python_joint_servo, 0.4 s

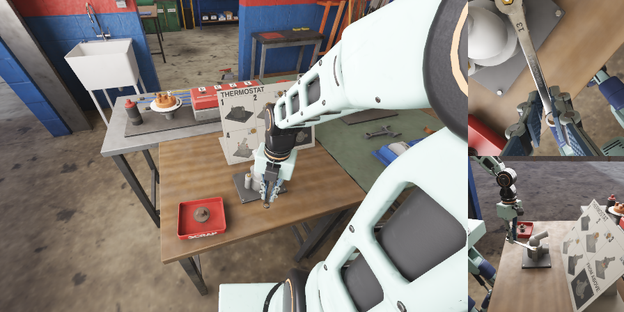R joints 12 -1 16 135 -1 46 27, 332 17 957, 0 -2 -100, -37 -93 2, 13. Torso joints 321. Base. Camera 1 131 1460, 71 -1 -71, -2 -100 0
arm.servo_j([0.205, -0.014, 0.283, 2.356, -0.022, 0.804, 0.470])
arm.gripper.move(0.013)
torso.move(0.321)
base.move(0.000, 0.000, 0.000)

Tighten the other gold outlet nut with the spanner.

arm.servo_j([-0.255, -0.036, -0.204, 2.372, -0.015, 0.806, 0.347])
arm.gripper.move(0.000)
